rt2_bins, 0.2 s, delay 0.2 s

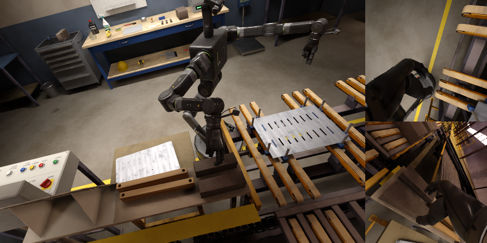R 299 -723 365, -21 -15 -97, 60 -80 0, 73, tips 15 3 124, 24 90 125, 6 91 125, -10 41 66, -22 39 59. L 605 235 311, -3 -65 -76, 2 -76 65, 28, tips 15 -26 124, 24 -68 125, 6 -68 125, -10 -40 66, -21 -39 59. Base. Camera 504 -1137 1065, -45 55 -70, 87 46 -18

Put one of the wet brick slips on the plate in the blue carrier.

0 128 130 110 128 128 128 62 128 128 128 128 128 128 128 128 128 128 128 128 128 128 128 128 128 128 128 128 128 181 128 128 128 128 128 128 128 128 128 128 128 128 128 128 128 128 128 128
